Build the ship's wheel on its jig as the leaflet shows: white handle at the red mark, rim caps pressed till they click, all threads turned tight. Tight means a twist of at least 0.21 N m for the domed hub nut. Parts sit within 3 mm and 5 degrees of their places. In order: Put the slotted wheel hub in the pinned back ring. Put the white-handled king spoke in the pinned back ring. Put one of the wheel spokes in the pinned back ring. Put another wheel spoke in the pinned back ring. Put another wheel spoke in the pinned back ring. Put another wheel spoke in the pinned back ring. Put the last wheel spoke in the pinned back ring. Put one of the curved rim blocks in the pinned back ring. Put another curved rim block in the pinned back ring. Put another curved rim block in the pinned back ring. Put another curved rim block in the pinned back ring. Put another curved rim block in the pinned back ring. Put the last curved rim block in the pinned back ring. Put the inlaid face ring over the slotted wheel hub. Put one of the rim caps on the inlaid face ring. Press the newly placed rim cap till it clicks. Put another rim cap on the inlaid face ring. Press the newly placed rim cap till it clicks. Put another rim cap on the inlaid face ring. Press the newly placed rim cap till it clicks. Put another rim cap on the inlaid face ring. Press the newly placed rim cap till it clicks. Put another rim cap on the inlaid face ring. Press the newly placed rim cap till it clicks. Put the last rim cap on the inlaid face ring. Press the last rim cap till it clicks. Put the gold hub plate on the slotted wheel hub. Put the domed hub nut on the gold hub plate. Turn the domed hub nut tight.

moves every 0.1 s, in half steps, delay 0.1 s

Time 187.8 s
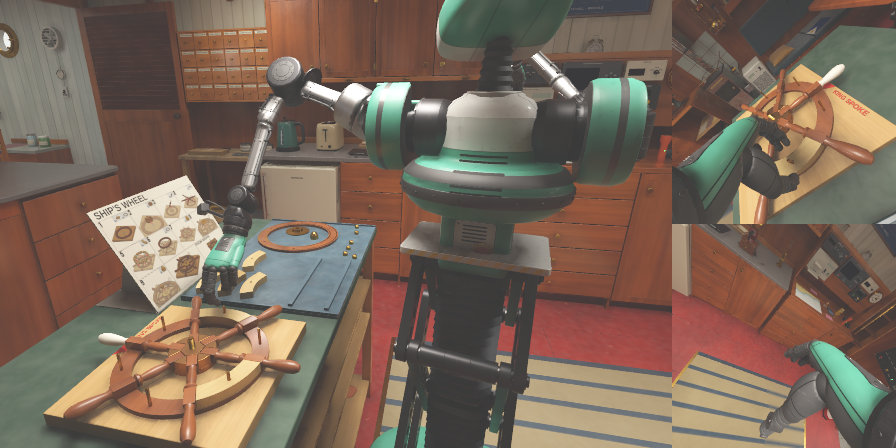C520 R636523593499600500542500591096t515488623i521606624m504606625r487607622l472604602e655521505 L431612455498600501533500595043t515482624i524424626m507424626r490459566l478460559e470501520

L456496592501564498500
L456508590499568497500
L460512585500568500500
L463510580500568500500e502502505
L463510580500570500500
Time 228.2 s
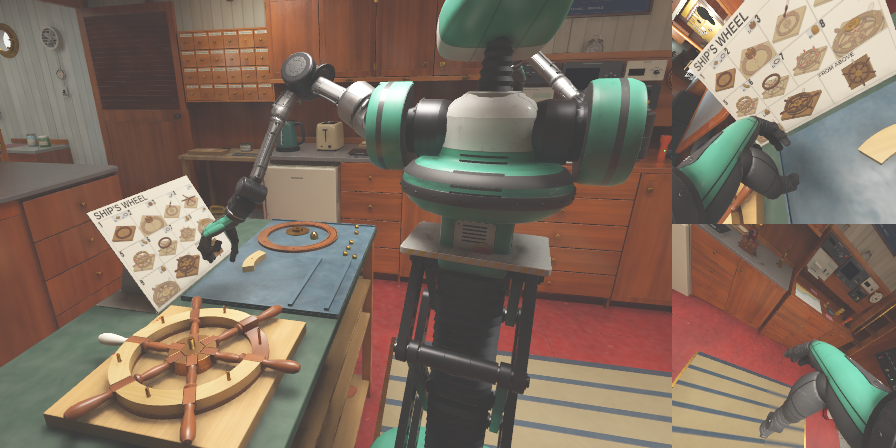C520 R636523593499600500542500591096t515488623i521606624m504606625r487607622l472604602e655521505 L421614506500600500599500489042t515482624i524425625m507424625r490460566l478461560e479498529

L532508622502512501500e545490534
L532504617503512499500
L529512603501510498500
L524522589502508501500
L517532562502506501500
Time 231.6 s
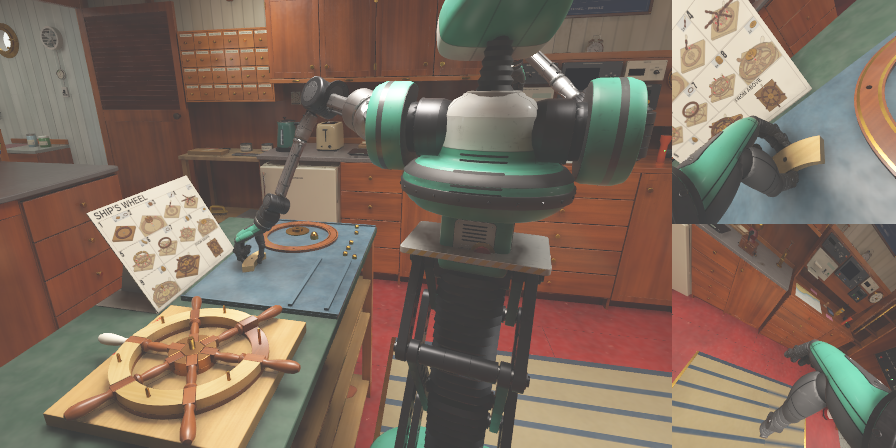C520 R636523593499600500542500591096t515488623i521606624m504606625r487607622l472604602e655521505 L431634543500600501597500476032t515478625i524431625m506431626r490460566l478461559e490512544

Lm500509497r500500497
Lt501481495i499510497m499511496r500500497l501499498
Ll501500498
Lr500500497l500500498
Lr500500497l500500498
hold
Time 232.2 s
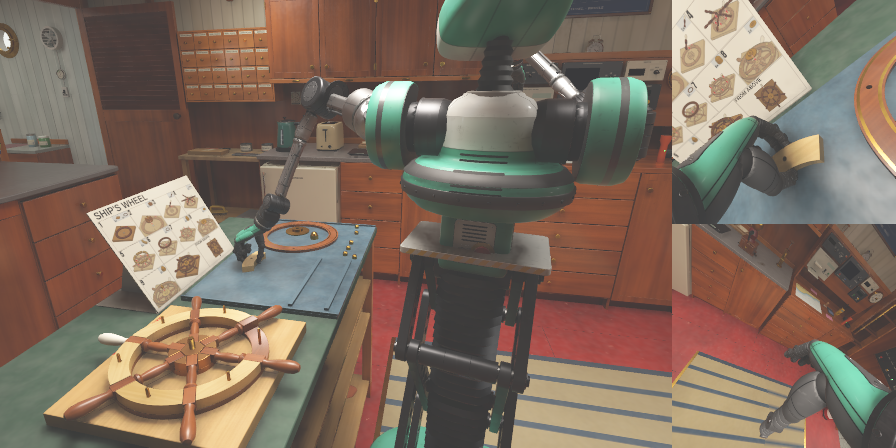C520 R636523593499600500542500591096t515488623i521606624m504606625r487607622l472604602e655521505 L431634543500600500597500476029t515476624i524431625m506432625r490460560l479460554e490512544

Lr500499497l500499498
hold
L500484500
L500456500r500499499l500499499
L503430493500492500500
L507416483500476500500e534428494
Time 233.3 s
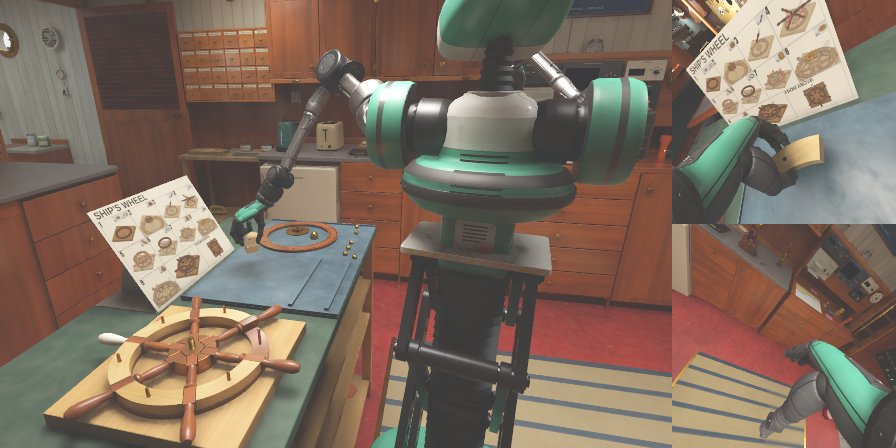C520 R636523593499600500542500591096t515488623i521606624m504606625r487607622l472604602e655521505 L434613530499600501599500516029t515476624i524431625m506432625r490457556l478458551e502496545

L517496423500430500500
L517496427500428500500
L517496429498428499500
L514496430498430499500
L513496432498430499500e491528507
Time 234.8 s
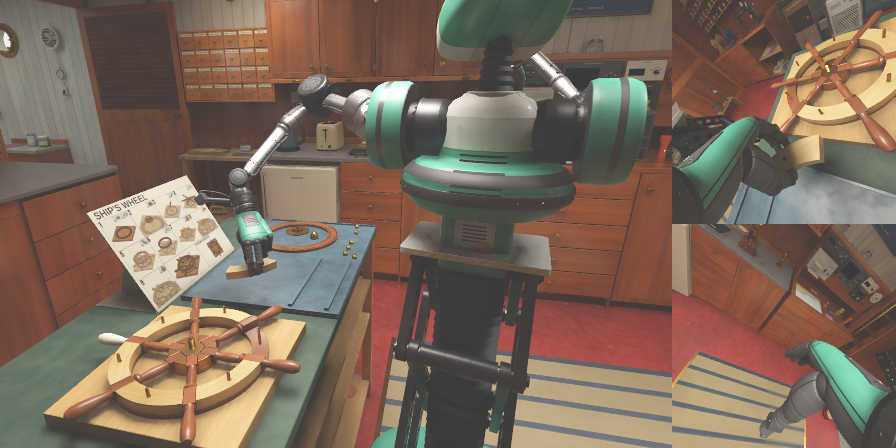C520 R636523593499600500542500591096t515488623i521606624m504606625r487607622l472604602e655521505 L446610476500600501449499586029t515476624i524431625m506432625r490457556l478458551e486512541

L516494431500432500500
L517494427500432500500
L518496426500430500500
L520496422500430500500
L520494415500432500500
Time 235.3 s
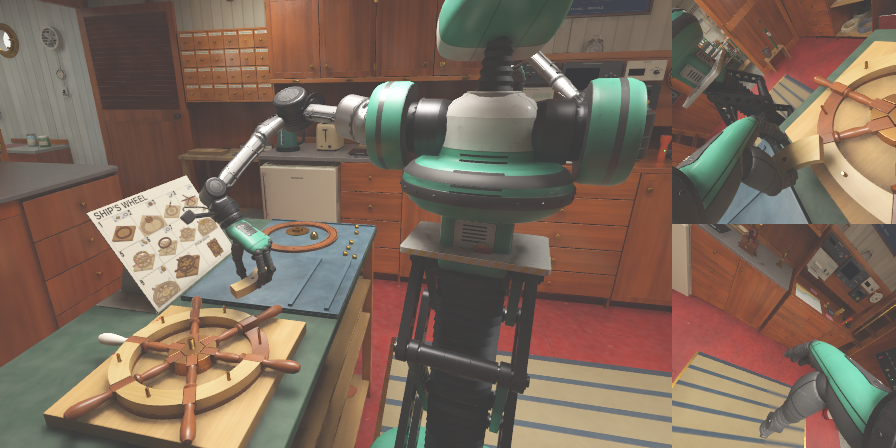C520 R636523593499600500542500591096t515488623i521606624m504606625r487607622l472604602e655521505 L451609457500600501407499537029t515476624i524431625m506432625r490457556l478458551e470520527

L523494408500432500500
L523498408500438500500
L521502412500450500500
L519514430500468500500t500481495i499510498m500510497
L512530458499486502500
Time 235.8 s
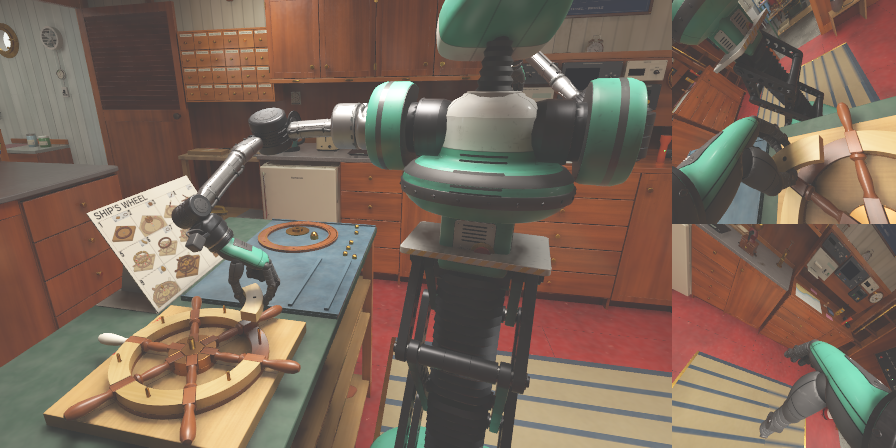C520 R636523593499600500542500591096t515488623i521606624m504606625r487607622l472604602e655521505 L456609434500600500402500479029t515476624i524431625m506432625r490457556l478458551e458531503

L505530481499496502500
L502516494
hold
hold
hold
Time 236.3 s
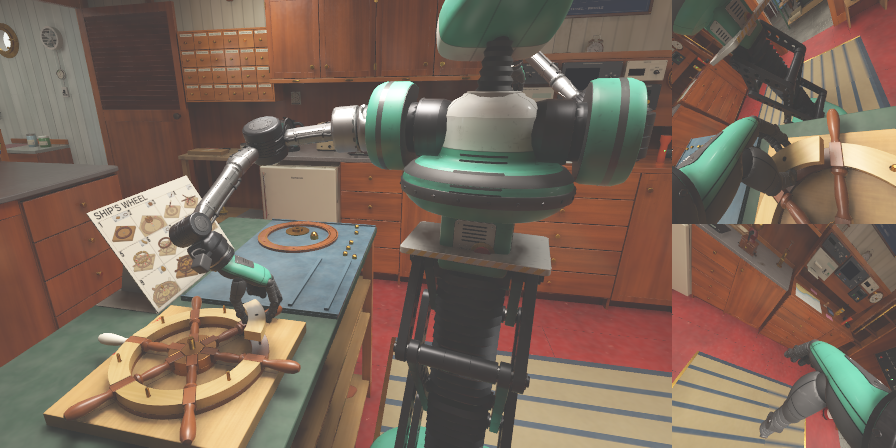C520 R636523593499600500542500591096t515488623i521606624m504606625r487607622l472604602e655521505 L458614428500600500404500473029t514476624i524432625m506431626r490457556l478458551e457534495

hold
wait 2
L500502500501498498500
L503506499501494496500
L503512499
L500512500
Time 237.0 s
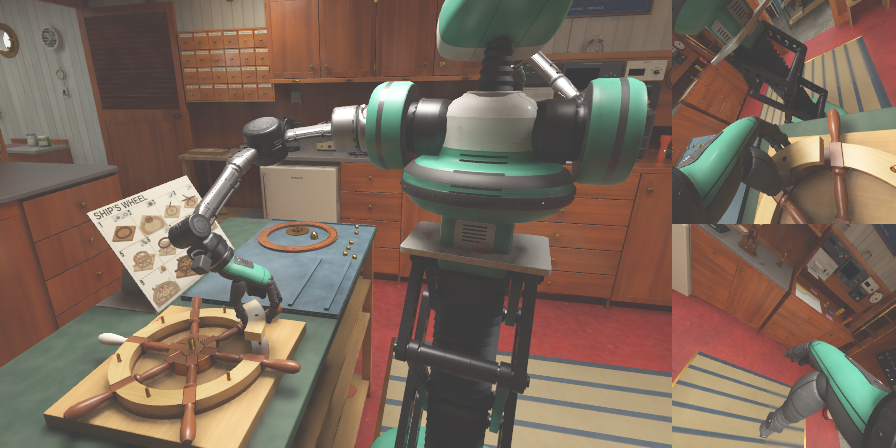C520 R636523593499600500542500591096t515488623i521606624m504606625r487607622l472604602e655521505 L458614428501600501404501471029t514476624i524432625m506431626r490457556l478458551e457535494

L500512500t502481495
L500512500
L502514501
L504516501
L504516500
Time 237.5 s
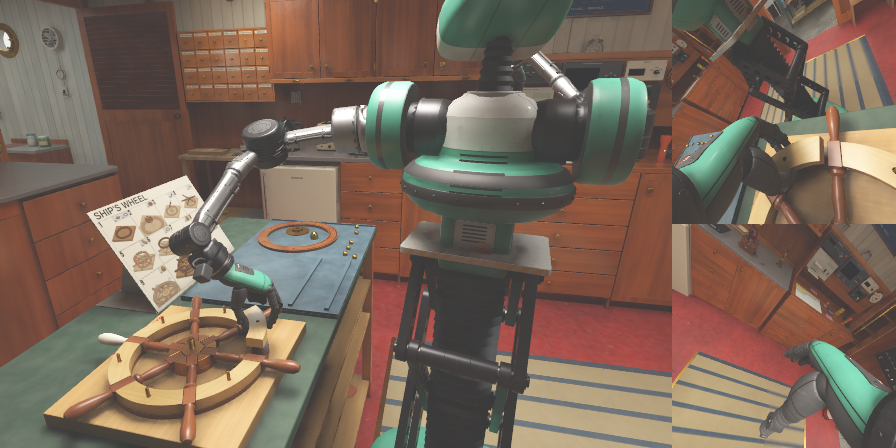C520 R636523593499600500542500591096t515488623i521606624m504606625r487607622l472604602e655521505 L458618428501600501404502470029t514476624i524432626m506431626r490457556l478458551e457536493

L502514501
L502514501
L502514501
hold
L502502501
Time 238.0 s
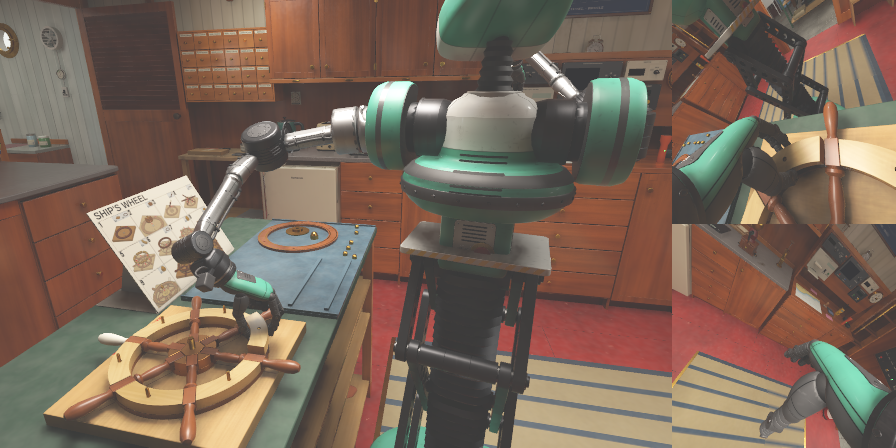C520 R636523593499600500542500591096t515488623i521606624m504606625r487607622l472604602e655521505 L458622428501600501405501470029t514476624i524432625m506432626r490457556l478458551e457537492

hold
Lt503480495
hold
hold
hold
hold
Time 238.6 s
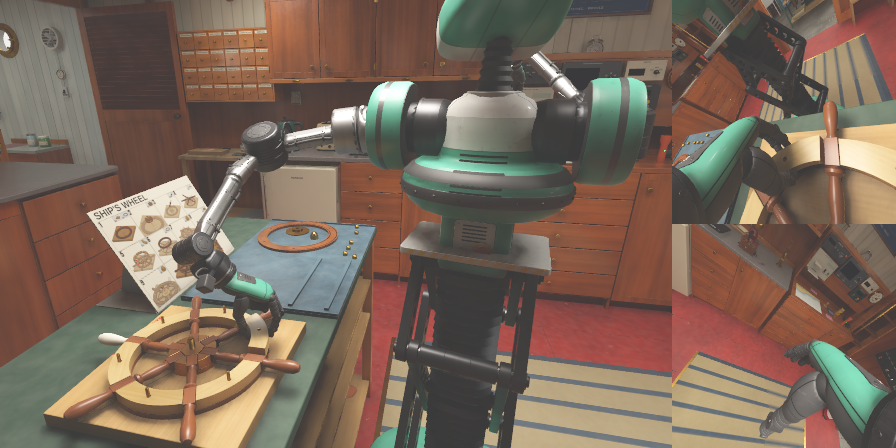C520 R636523593499600500542500591096t515488623i521606624m504606625r487607622l472604602e655521505 L458623428501600501404501470029t515476624i524432625m506432626r490457556l478458551e457538492

L500508500
L498514499
L498516499
L499512497
L499508497
L498504499
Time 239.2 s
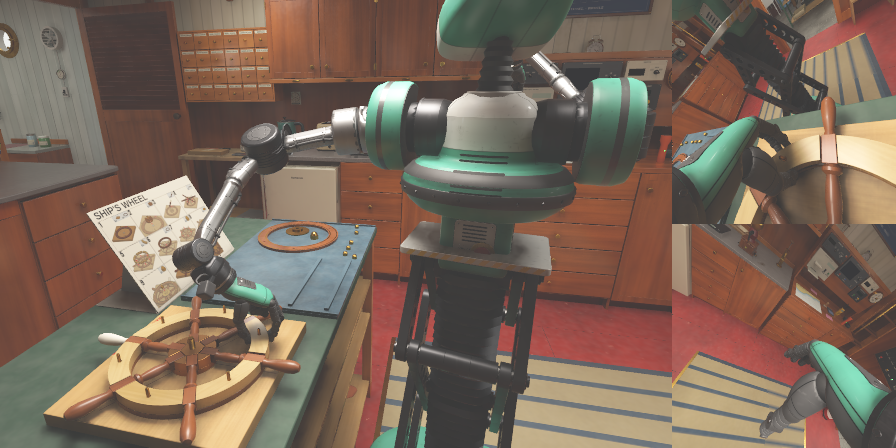C520 R636523593499600500542500591096t515488623i521606624m504606625r487607622l472604602e655521505 L458626428501600501405502470029t516476624i524432625m506432626r490457556l478458551e457539490

hold
L500500500
hold
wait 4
Lt501490498i499505499m500505499
Lt500499500i500501500m500501500
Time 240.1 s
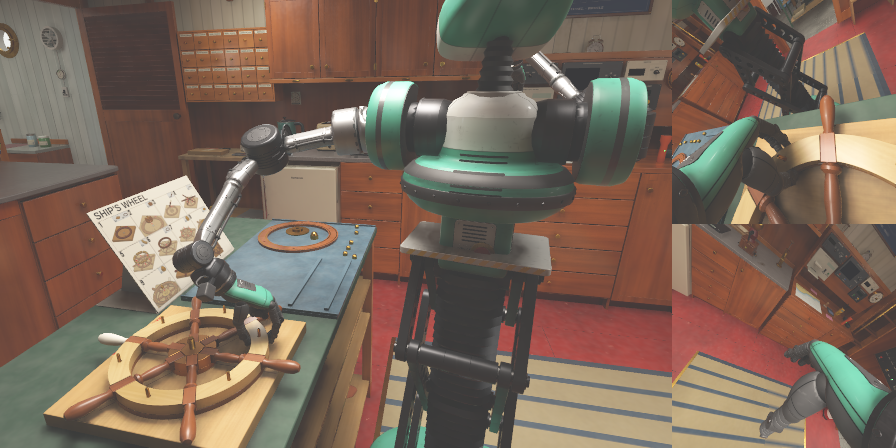C520 R636523593499600500542500591096t515488623i521606624m504606625r487607622l472604602e655521505 L458626428501600501405501470029t516476624i524432626m506432626r490457556l478458551e457539490

Lt500501500i500499500m500499500
Lt500502500i500498500m500498500
Lt500502500i500498500m500498500
Lt500502500i500497500m500497500
Lt500505500i500495500m500494500r500501504l500501503
Lt500503500m500495500
Lm500497499r500502507l501502506
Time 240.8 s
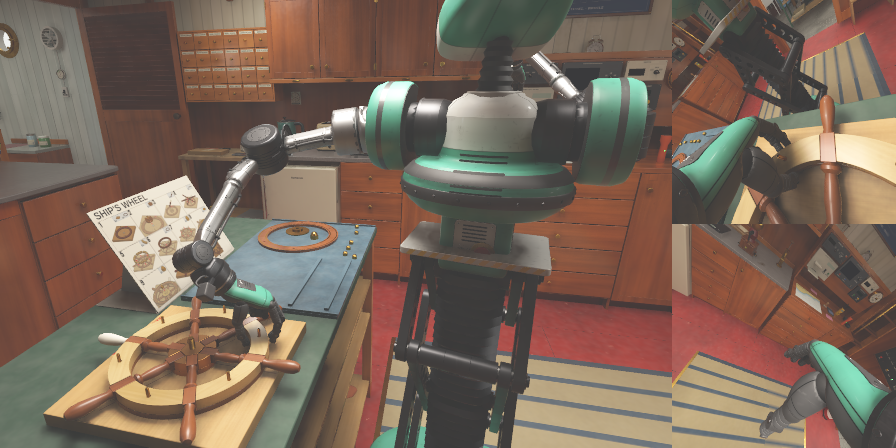C520 R636523593499600500542500591096t515488623i521606624m504606625r487607622l472604602e655521505 L458626428501600501404501470041t515482625i524426626m506426626r490458558l478459552e457539490

Ll501501504
Lr500499503l500500503
Lr500500502l500500502
Lr500500502
Lr500501503
Lr500500501l501500501
Lr500501501
Ll501500501
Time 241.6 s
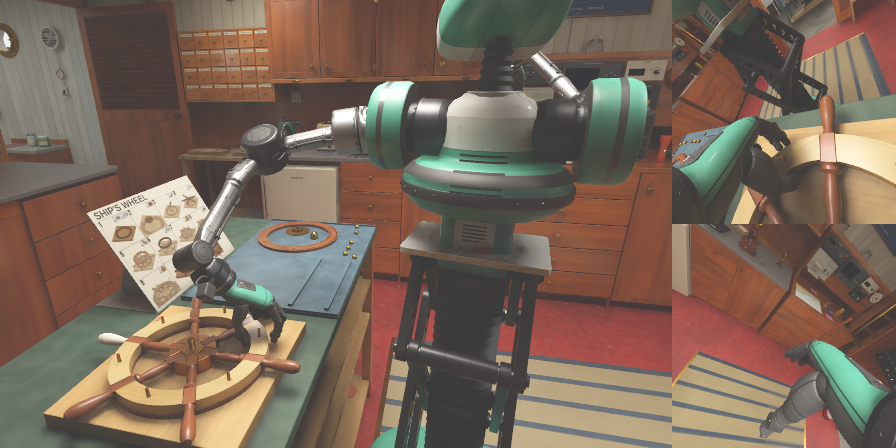C520 R636523593499600500542500591096t515488623i521606624m504606625r487607622l472604602e655521505 L458626428501600501405501470043t515483625i524425626m506424625r490459566l478461559e457539490

L500482500i500499500
L499454502
L500430517498498499500
L500422543500492500500
L503438576500484500500
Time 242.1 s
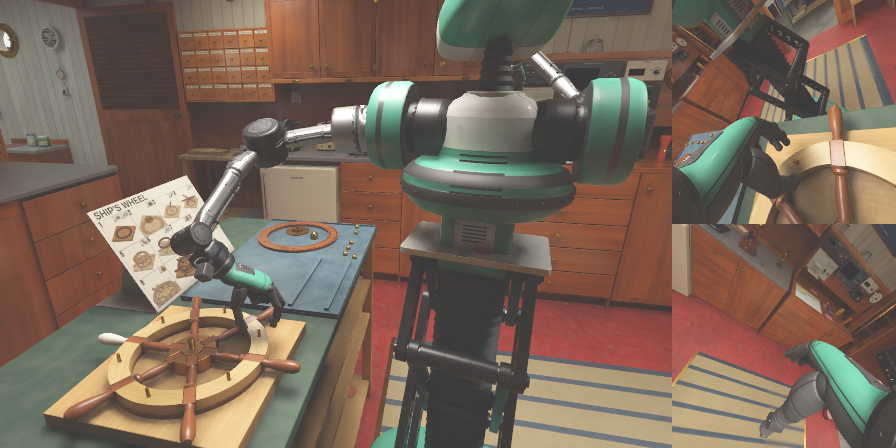C520 R636523593499600500542500591096t515488623i521606624m504606625r487607622l472604602e655521505 L458616430501600500405501469044t515483625i524424626m506424625r490460566l479461559e457536494

L503470604501478498500
L504494624501474498500
L503504630500470500500
L503508630502468501500
L504508628503466499500
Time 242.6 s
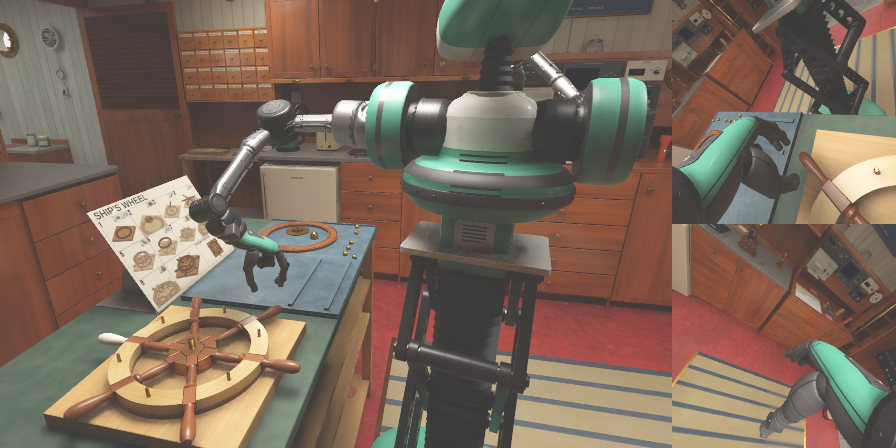C520 R636523593499600500542500591096t515488623i521606624m504606625r487607622l472604602e655521505 L459610460501600500414501449044t515483625i524424626m506424625r490460566l479461559e462526515

L504508628503464499500
L504508628500462500500
L503506630500460500500e547464555
L503506630502460501500
L504506628502460501500
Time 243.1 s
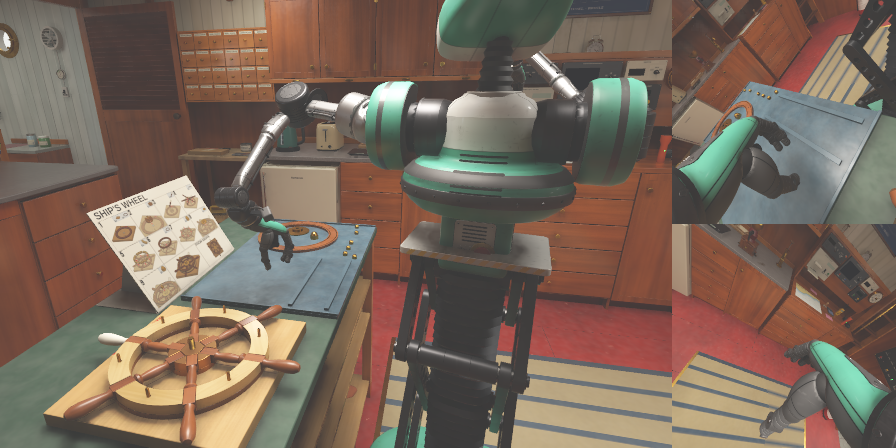C520 R636523593499600500542500591096t515488623i521606624m504606625r487607622l472604602e655521505 L460612494501600500436501423044t515483625i524424626m506424625r490460566l479461559e473516530

L504506628502462501500
L504506628502462501500
L504506628502462501500
L504506628500464500500
L504504628500466500500
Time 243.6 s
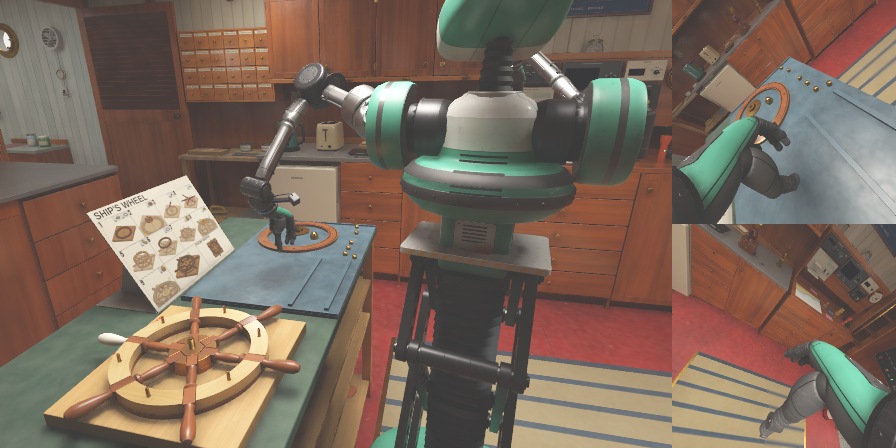C520 R636523593499600500542500591096t515488623i521606624m504606625r487607622l472604602e655521505 L461614529501600501467501406044t515483625i524424626m506424625r490460566l479461559e487504540

L505504626502470501500
L504506622502474501500
L502512610499478502500
L502520593499482502500
L501532565502486501500
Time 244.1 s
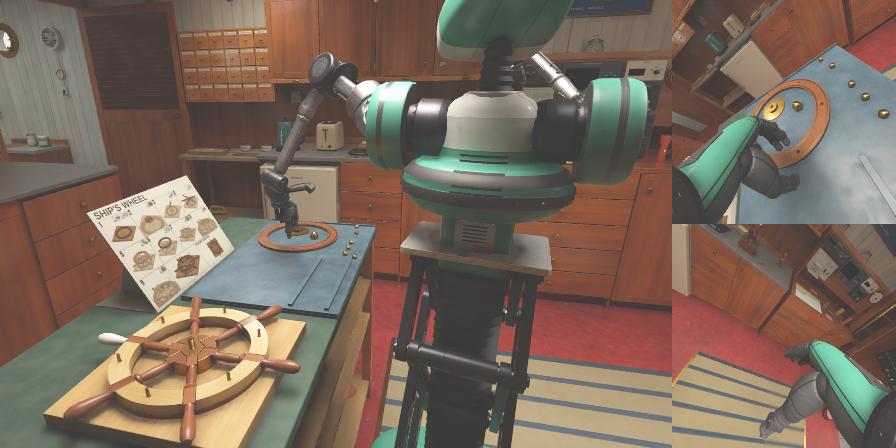C520 R636523593499600500542500591096t515488623i521606624m504606625r487607622l472604602e655521505 L462616560501600500491500400044t515483625i524424626m506424625r490460566l479461559e496498543

L500542534502492501500
L499538513502496501500
hold
L499504497
hold
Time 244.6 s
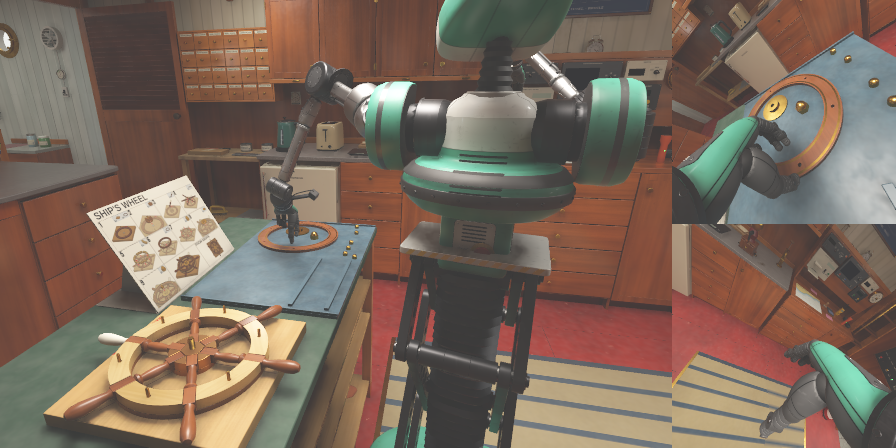C520 R636523593499600500542500591096t515488623i521606624m504606625r487607622l472604602e655521505 L462624567501600501497501400044t515483625i524424626m506424625r490460566l479461559e494502544

hold
hold
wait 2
L502508501
L503518499499500502500
L503528499
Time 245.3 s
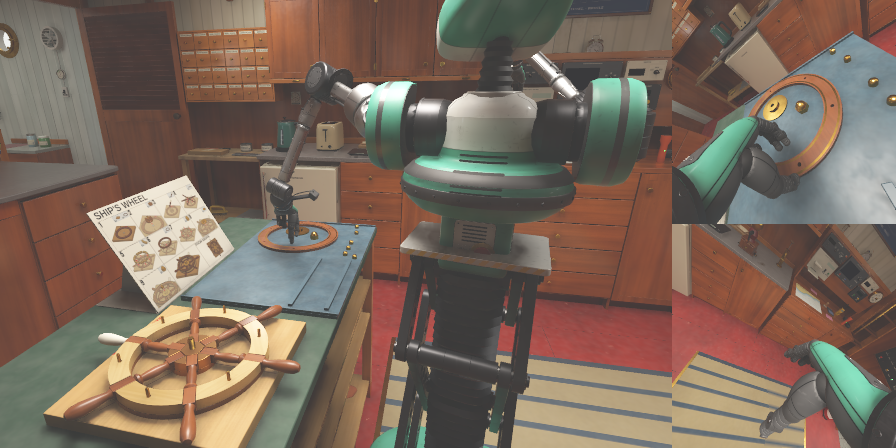C520 R636523593499600500542500591096t515488623i521606624m504606625r487607622l472604602e655521505 L462625567501600501497501400044t515483625i524424626m506424625r490460566l479461559e493503544

L500534500
L498534499
L498528499
L500518500
L501510498
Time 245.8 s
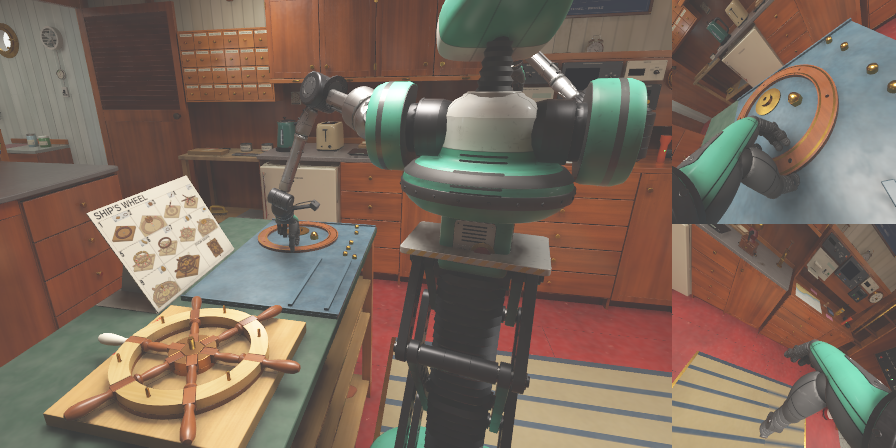C520 R636523593499600500542500591096t515488623i521606624m504606625r487607622l472604602e655521505 L462633567500600501497501400044t515483625i524424626m506424625r490460566l479461559e489509543

hold
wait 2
Li500500499
Lt500497499i500504499m500503500
Lt500494500i500506500m500505500
Lt500495500i500504500
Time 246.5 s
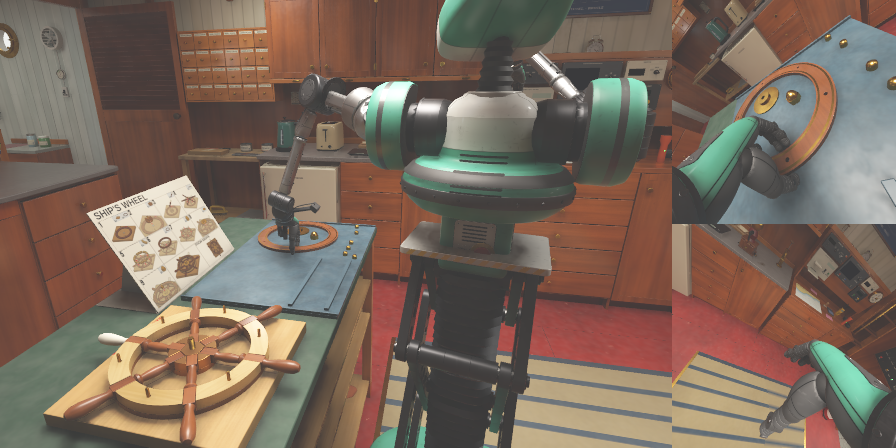C520 R636523593499600500542500591096t515488623i521606624m504606625r487607622l472604602e655521505 L462634567500600500497500400042t515482625i524425625m506425625r490460566l479461559e489510543

Lt500496500i500504500m500505500
Lt500495500i500505500m500505500
Lm500501500
Lt500499500i499500500m500501500
Lt501487497i499504499m500506498r500499499l500500499
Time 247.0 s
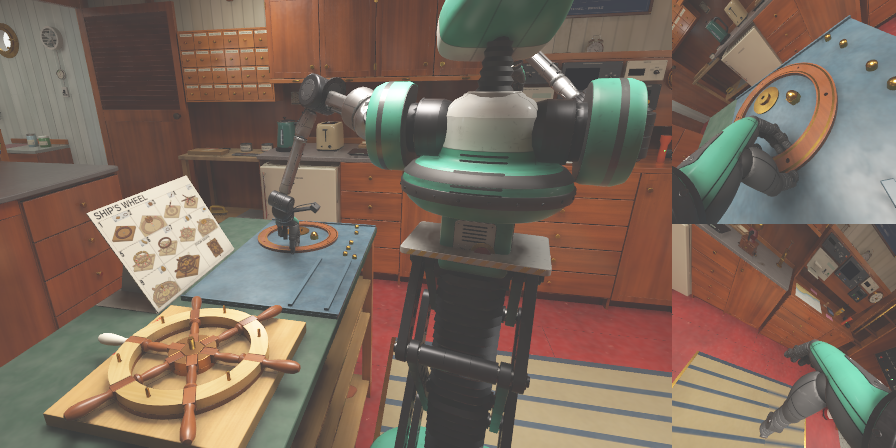C520 R636523593499600500542500591096t515488623i521606624m504606625r487607622l472604602e655521505 L462634567500600500497500400032t515477625i523431625m506431625r490460566l479461559e489510543

Lt502476493i498511497m499512496r500500497l500500497
Lt503467488i498516495m499516493
Lt503469489r500500497
Lt503468488i499516495m500517493r500500497l501499498
L499500502m500516494l501499498
Lr500500497l501499498
Lr500500497l500500498
hold
Lr500499497l500500498
